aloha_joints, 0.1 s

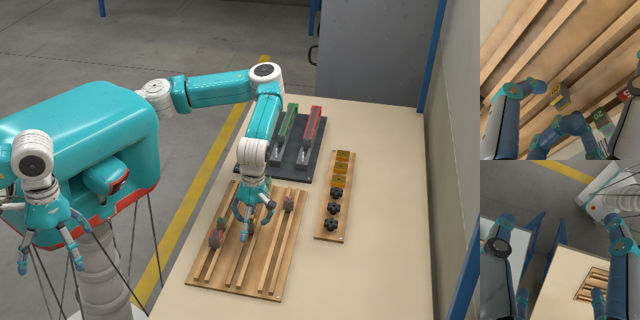R joints 115 81 -76 109 123 -104 -34, 375 -294 1145, 0 -1 -100, 0 100 -1, 126, tips 0 -73 123, 72 0 123, 0 72 123, -72 0 123. L joints 92 62 -84 109 -82 79 1, 446 217 919, 1 -1 -100, 44 -90 1, 72, tips 0 102 102, 30 0 123, 0 17 79, -29 0 124. Torso joints 385. Base. Camera 1140 -657 1871, -53 63 -56, 77 64 0
[1.601, 1.080, -1.460, 1.897, -1.423, 1.387, 0.012, 0.57, 0.000, 0.102, 0.102, 0.030, 0.000, 0.123, 0.000, 0.017, 0.079, -0.029, 0.000, 0.124, 2.001, 1.416, -1.323, 1.895, 2.143, -1.824, -0.590, 1.00, 0.000, -0.073, 0.123, 0.072, 0.000, 0.123, 0.000, 0.072, 0.123, -0.072, 0.000, 0.123, 0.385, 0.000, 0.000, 0.000]

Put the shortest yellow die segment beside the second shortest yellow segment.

[1.602, 1.078, -1.475, 1.900, -1.429, 1.373, 0.013, 0.57, 0.000, 0.103, 0.102, 0.030, 0.000, 0.123, 0.000, 0.017, 0.079, -0.029, 0.000, 0.124, 2.002, 1.416, -1.323, 1.895, 2.143, -1.824, -0.590, 1.00, 0.000, -0.073, 0.123, 0.072, 0.000, 0.123, 0.000, 0.072, 0.123, -0.072, 0.000, 0.123, 0.385, 0.000, 0.000, 0.000]
